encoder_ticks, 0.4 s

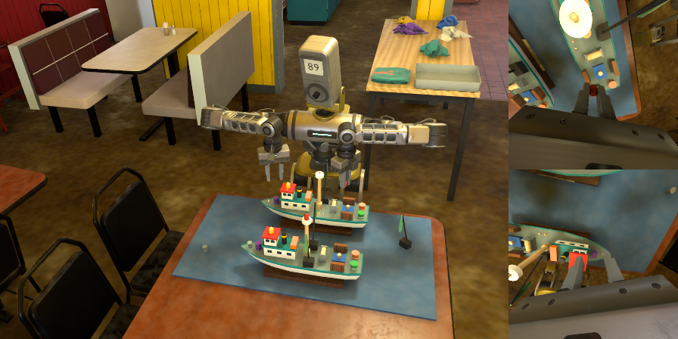R joints 119 41 -94 111 -63 96 49, 366 -136 259, -1 0 -100, 38 -92 0, 36. L joints 118 40 -93 123 -64 92 -41, 319 116 231, 0 1 -100, -83 55 0, 15. Torso joints 317. Base. Camera 1723 229 1212, -80 -26 -55, -27 96 -6
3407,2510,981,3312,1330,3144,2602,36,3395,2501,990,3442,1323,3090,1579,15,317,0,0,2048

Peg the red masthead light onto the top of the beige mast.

3331,2602,960,3230,1222,3159,2280,36,3459,2323,1048,3311,1418,3112,1626,0,316,0,0,2048
